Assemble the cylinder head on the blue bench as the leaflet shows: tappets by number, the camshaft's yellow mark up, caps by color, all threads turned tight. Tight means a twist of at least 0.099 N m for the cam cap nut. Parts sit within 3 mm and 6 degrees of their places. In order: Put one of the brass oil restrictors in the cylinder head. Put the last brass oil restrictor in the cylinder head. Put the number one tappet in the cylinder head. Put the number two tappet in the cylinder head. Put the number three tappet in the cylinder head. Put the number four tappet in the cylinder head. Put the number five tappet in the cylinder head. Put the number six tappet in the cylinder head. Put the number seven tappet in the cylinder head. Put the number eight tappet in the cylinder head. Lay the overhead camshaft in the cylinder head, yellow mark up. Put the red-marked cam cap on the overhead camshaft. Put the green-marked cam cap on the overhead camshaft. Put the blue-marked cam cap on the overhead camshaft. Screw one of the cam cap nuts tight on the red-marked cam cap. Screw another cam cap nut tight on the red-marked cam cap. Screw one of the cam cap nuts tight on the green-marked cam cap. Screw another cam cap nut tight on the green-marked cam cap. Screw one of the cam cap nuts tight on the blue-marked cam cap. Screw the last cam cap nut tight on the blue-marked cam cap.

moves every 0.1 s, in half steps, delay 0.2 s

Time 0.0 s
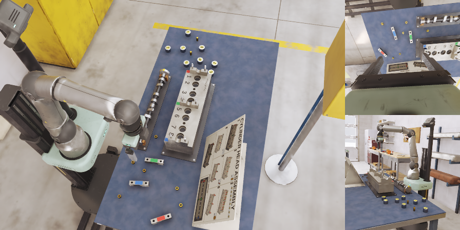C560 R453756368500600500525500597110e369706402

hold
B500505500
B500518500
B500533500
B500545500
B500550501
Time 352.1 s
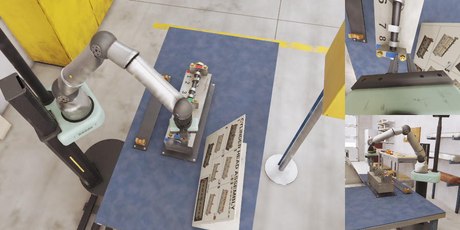C560 R493795393501600499598500522021e423701439

R500500500499388502500
R500500500500388500500
R501500498500388500500
R500500500500386500500
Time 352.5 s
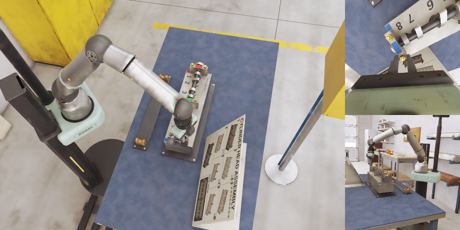C560 R493795393500600499555501583021e421699434

R500500500499386502500
R498498499499388502500
R500500500500388500500
R500500500500386500500
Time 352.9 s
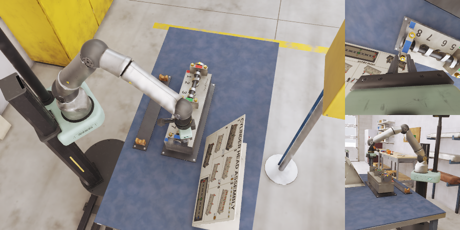C560 R493795393500600499461501592021e418698427

R500500500500386500500
R500500500500388500500
R500500500499388502500
R500500500499388502500
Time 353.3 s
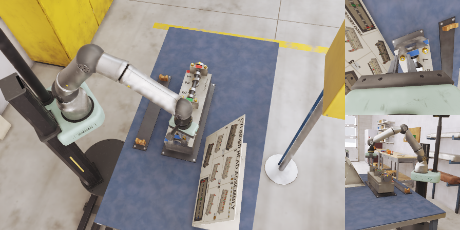C560 R493795393501600500405501530021e415698421

R500500500500388500500
R500500500500394500479
R500500500500436500500
R500500500500478500500
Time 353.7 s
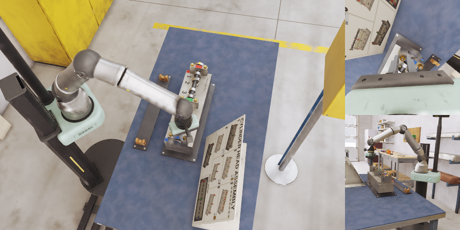C560 R493795393500600499415500447021e413699415

hold
hold
hold
R500500500500510500500
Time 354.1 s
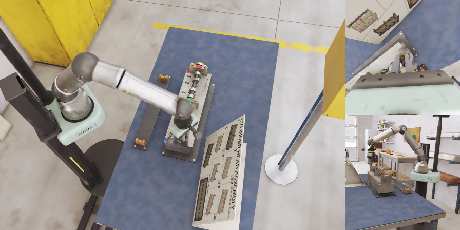C560 R493795393500600499427500432012e413699415

R500500500500550500500
R500500500500592500500
R500500500500610500500
R500500500500612500500
